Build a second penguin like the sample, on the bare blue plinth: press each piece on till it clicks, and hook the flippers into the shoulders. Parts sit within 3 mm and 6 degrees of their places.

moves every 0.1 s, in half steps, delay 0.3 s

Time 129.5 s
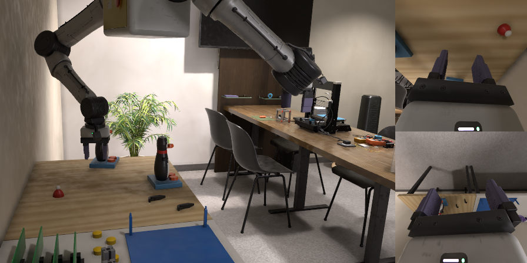C512 R588549579500600500546500411094e565511501 L405601567500600500401500489052e360502609

L416554460498510501500e504510455
L433542469498508501500e504510463
L462524484500506500500e505506480
hold
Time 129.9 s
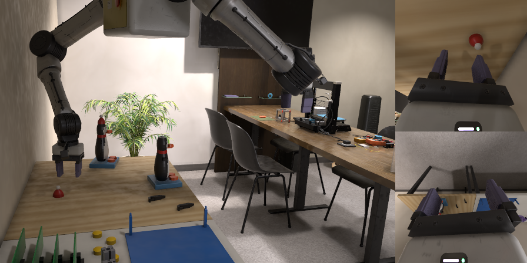C512 R588549579500600500546500411094e565511501 L385614557500600500400500498052e360503599

hold
hold
hold
hold
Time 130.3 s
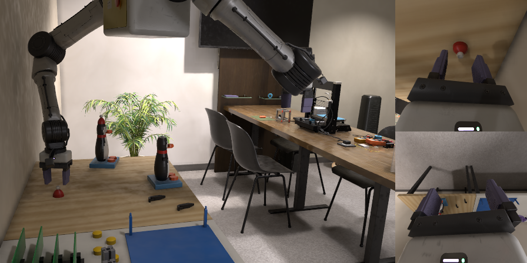C512 R588549579500600500546500411094e565511501 L381618555500600500400500501052e361504597

L501516502500498500500
L501532502500496500500
L502540501500496500500
L502538499
L500534500
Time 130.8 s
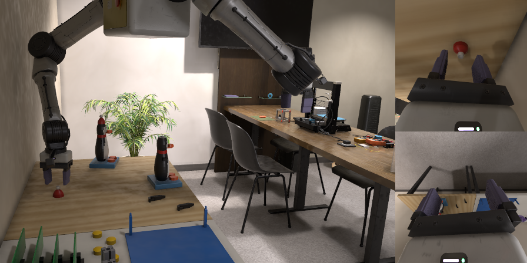C512 R588549579500600500546500411094e565511501 L380620556500600500400500500052e362505595

L500526500
L501518502
L500510500500500500460
L500506500500500500460
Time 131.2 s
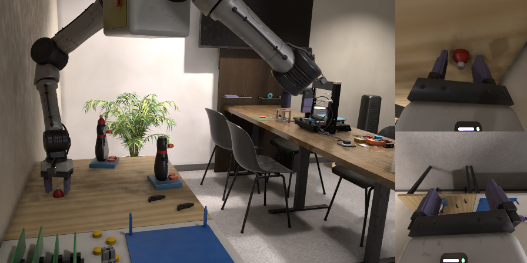C512 R588549579500600500546500411094e565511501 L381627556500600500400500498052e365510592

L500502500500500500460
L501500502500500500460
L500500500500500500462
hold
